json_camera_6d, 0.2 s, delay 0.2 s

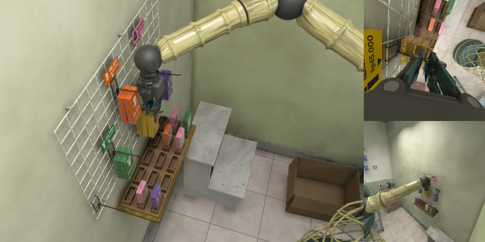R -102 -46 1230, 0 62 78, 95 24 -20, 14. Base. Camera 1301, 0 -63 -78
{"arm": {"position": [-0.102, -0.046, 1.230], "rotation": [0.311, -0.743, 0.593, 0.951, 0.241, -0.196], "gripper": 0.014}, "base": [0.000, 0.000, 0.000]}

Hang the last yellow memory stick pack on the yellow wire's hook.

{"arm": {"position": [-0.101, -0.057, 1.217], "rotation": [0.311, -0.743, 0.593, 0.951, 0.241, -0.196], "gripper": 0.014}, "base": [0.000, 0.000, 0.000]}
